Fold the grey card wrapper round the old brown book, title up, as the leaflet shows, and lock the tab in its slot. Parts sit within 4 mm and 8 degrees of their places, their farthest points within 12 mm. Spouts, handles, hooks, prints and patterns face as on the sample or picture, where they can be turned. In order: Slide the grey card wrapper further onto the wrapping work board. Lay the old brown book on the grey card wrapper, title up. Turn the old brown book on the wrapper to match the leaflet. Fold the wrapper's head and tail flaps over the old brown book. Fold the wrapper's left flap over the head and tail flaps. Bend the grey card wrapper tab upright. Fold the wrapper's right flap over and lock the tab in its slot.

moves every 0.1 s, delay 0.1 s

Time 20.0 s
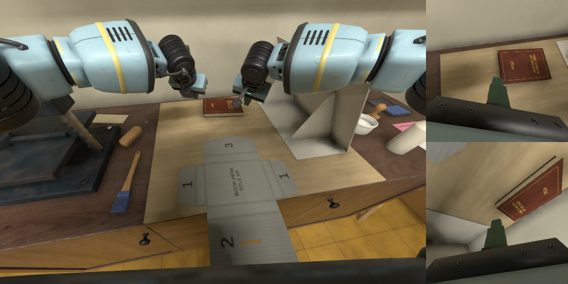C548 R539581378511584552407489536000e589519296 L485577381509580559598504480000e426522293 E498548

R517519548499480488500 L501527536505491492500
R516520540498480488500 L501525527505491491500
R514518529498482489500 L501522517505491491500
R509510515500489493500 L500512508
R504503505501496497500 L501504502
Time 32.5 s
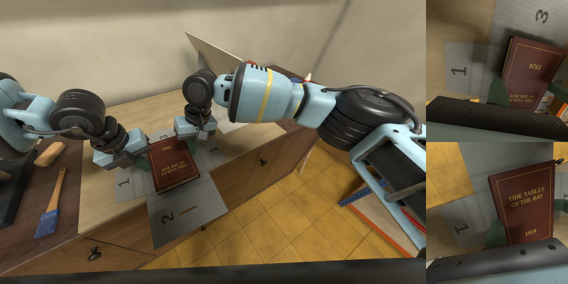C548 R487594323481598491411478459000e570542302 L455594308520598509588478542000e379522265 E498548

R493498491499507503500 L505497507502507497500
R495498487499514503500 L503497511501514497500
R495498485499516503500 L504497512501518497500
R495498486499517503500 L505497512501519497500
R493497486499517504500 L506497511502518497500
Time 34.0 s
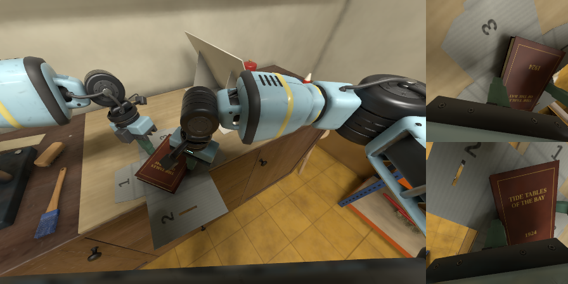C548 R487594309481598509410479537000e575537302 L454593322520598491591479464000e388526275 E498548

R488496494501518503500 L514499504499518497500
R488496495502518503500 L514499503499519497500
R488496496502518503500 L514499502499519497500
R488496498502518503500 L514499502498519497500
R487497498502518503500e486494499 L515500501498518497500
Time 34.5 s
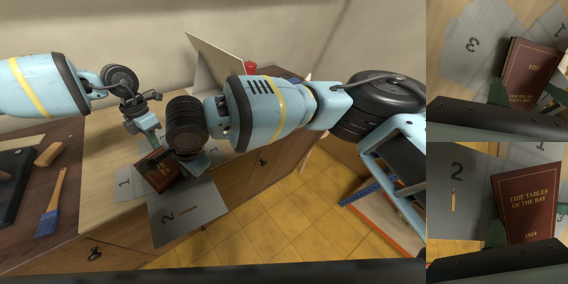C548 R484594304485598514426479564000e569536302 L457593327516598486574479436000e394528281 E498548

R487497499502518503500 L515500500498518498500
R488497500503518503500 L514501499498519498500
R489504501503518503500 L514507498497519498500
R489507503503517502500 L514511498497517498500
R492505505503511502500 L511509496498511498500
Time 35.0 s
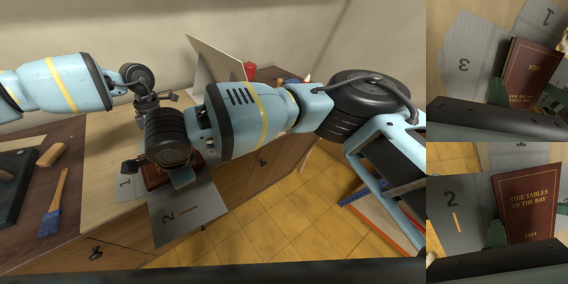C548 R479596300490598519451479584000e561536302 L461595331510598481549478416000e403530287 E498548

hold
hold
R498497507
hold
hold
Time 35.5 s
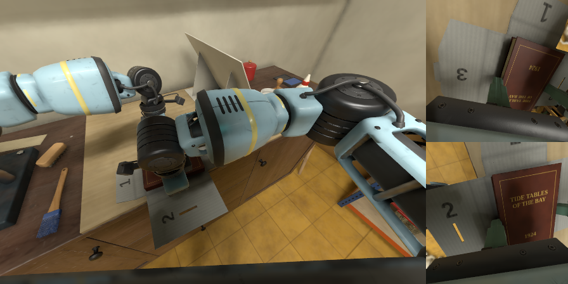C548 R478598300491598520459478588000e558537302 L463597331509598481541479412000e405532288 E498548

R498499509503498502500 L502501493497498498500
R499500510503496502500 L501502493497496498500
R499501510502497502500 L501505493
R498502509 L503506493
R498502508 L504504493497500499500
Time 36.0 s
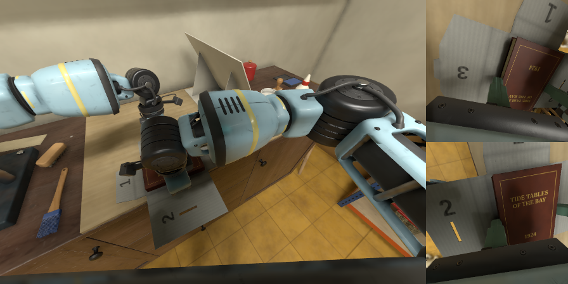C548 R478599300490598519455479587000e559538302 L462598332510598481545478413000e404532287 E498548

hold
hold
R502501501 L501500499
R505498494 L498497506
R507487490 L495485510
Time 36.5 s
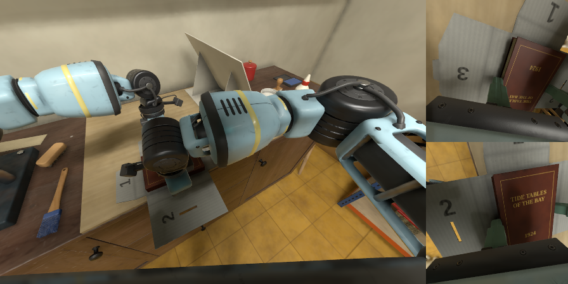C548 R478599300489597520455477586000e560538302 L462599332510597479545477414000e404533288 E498548

R507475491501502500500 L493474510500502499500
R510474501498514501500 L490474501503514498500
R514480514494526502500 L485480489505526498500
R521487529493532503500e520495500 L475488478506532498500
R527493539494533502500 L468493471507534498500
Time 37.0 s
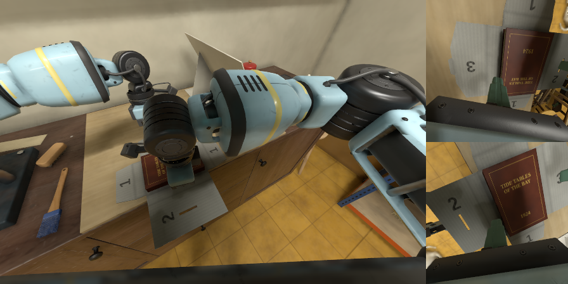C548 R484589301492598518480480596000e564534302 L456588332508598481520480404000e402530286 E498548

R530498543494534501500 L464498466506534498500e460497470
R530502543494534501500 L464502466505533499500e462500468
R531506543495533501500 L464506466504533499500e465503467
R531509544496533500500 L464509467504534500500
R529512543496534499500 L465512468504534501500
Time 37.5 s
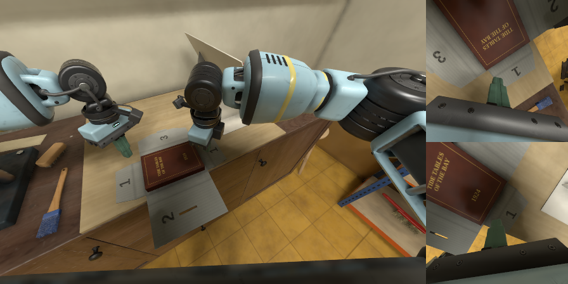C548 R501589325499599511542491591000e576535302 L437589314501599490459491409000e381529270 E498548

R527516540497534499500 L467517469503534501500
R522519531497533498500e500508500 L474519477502534501500
R515520520498531498500e495507501 L483520485502531502500
R506519509499519498500 L493518493501519502500
R501516503500507499500 L498516498500507501500
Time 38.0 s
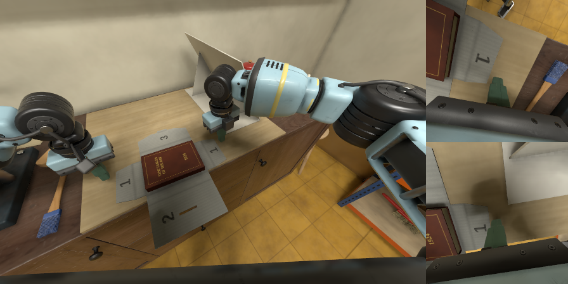C548 R512599341506600503585493552000e577540302 L423598301494600497415493448000e369535254 E498548

R500514500 L501515501
R499513499 L501513501
R499509499 L501507500
hold
hold
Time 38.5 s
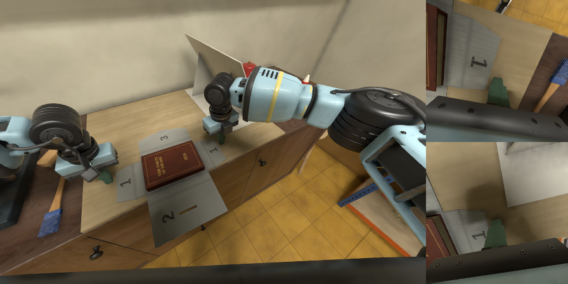C548 R512603342506600504587493549000e576543303 L423603302494600497414493450000e369537254 E498548

hold
hold
R494505496 L506504502
R491502493 L510502504499499500500
R490499493 L510499504
R494495496501498501500 L506496503499499499500
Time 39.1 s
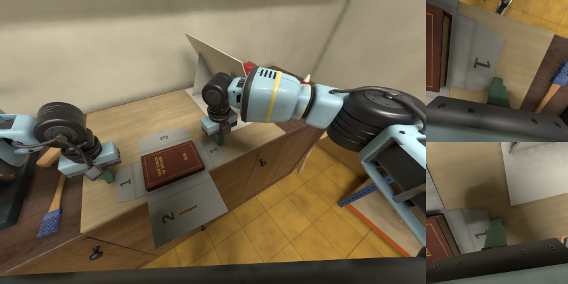C548 R510602340507600504587492549000e575543302 L425603302493600496414492450000e370537256 E498548

R496491498506499505500 L503491502494500495500
R496488497512499508500 L504487502488500492500
R495487497516499510500 L505487503485499490500
R494488496515500510500e522494496 L507488503485501490500e507496511
R492490495508505508500e513493497 L507491504492506492500
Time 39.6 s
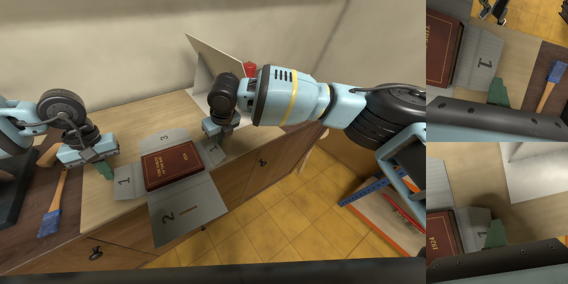C548 R510598340497597522587492548000e583541301 L426598302504597478413492451000e371537259 E498548

R491492494501509507500e504498499 L508492506499510493500
R489491494496504510500e505502499 L510490506504504490500
R486489493494495513500 L513487507506496487500
R485490493493492515500 L514489507507493485500
R487494494493494515500 L512494506507494485500
